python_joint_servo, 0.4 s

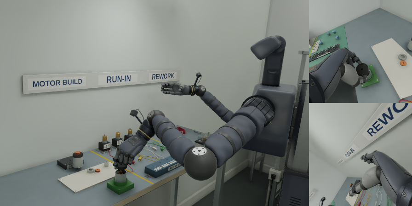R joints 32 36 -5 102 -87 47 -131, 596 -187 1144, 9 100 -1, 99 -9 9, 96, tips 15 -12 123, 21 106 124, 4 106 125, -13 107 122, -28 104 102. L joints 37 68 -38 118 34 -101 117, 504 431 922, 30 -6 -95, -20 -98 0, 24, tips 14 -20 124, 14 -73 125, 6 -45 63, -10 -43 56, -22 -42 51. Torso joints 654. Base. Camera -36 1206 1374, 46 -86 -21, -88 -48 6
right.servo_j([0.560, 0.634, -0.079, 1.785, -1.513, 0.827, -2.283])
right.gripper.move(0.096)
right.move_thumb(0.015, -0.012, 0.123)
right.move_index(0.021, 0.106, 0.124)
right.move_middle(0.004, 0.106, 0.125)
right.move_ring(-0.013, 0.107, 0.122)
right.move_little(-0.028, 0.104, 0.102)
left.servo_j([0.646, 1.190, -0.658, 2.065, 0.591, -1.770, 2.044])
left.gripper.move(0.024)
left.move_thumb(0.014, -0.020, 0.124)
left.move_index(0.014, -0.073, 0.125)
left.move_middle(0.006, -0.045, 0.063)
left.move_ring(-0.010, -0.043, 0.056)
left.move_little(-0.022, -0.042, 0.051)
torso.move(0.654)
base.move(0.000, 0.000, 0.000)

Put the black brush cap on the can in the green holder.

left.servo_j([0.612, 1.188, -0.670, 2.057, 0.564, -1.738, 2.064])
left.gripper.move(0.009)
left.move_thumb(0.015, -0.033, 0.122)
left.move_index(0.016, -0.059, 0.123)
